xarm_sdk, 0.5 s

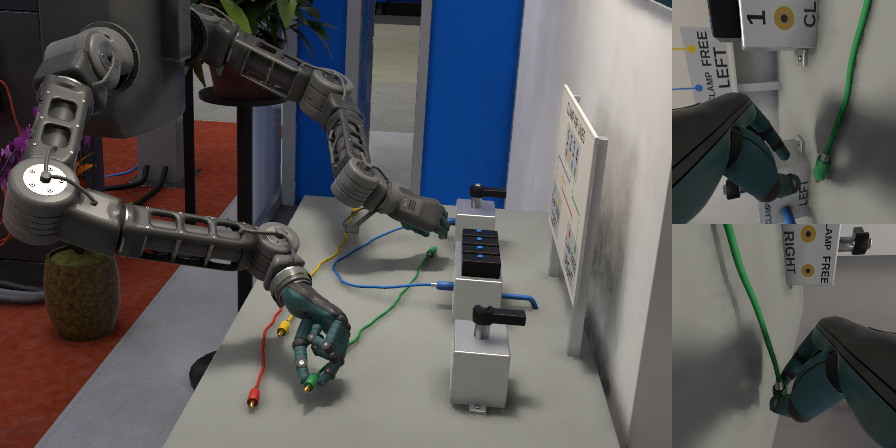R 534 -531 886, 3 -80 -60, 100 0 5, 4, tips 14 33 125, 16 59 125, 7 45 63, -10 43 56. L 619 81 902, 22 77 -60, -97 25 -4, 10, tips 15 -29 124, 16 -64 125, 6 -44 74, -10 -40 66. Base. Camera 816 -1644 1518, -21 92 -33, 97 24 3
right.set_servo_cartesian([533.9, -530.7, 885.7, 175.0, 53.1, 86.1])
right.set_gripper_position(32)
right.move_thumb(14.4, 33.0, 124.5)
right.move_index(15.7, 58.5, 125.3)
right.move_middle(6.8, 44.7, 63.0)
right.move_ring(-10.1, 42.7, 55.9)
left.set_servo_cartesian([619.0, 80.9, 902.4, -176.4, 52.9, -101.4])
left.set_gripper_position(86)
left.move_thumb(15.2, -29.1, 124.4)
left.move_index(15.6, -64.0, 125.3)
left.move_middle(6.1, -43.6, 74.1)
left.move_ring(-9.9, -40.3, 66.0)
base.move(0.0, 0.0, 0.0)

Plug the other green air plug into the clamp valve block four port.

right.set_servo_cartesian([534.2, -530.5, 885.7, 175.0, 53.2, 86.0])
right.set_gripper_position(0)
right.move_thumb(15.4, 48.0, 119.6)
right.move_index(18.1, 45.0, 120.3)
right.move_middle(6.7, 44.7, 63.0)
right.move_ring(-10.1, 42.0, 56.6)
left.set_servo_cartesian([618.1, 82.3, 895.8, -176.3, 52.9, -102.9])
left.move_thumb(15.3, -29.0, 124.4)
left.move_index(15.6, -64.6, 125.6)
left.move_middle(6.0, -43.5, 74.1)
left.move_ring(-9.9, -40.2, 66.5)
base.move(0.2, 0.0, 0.0)
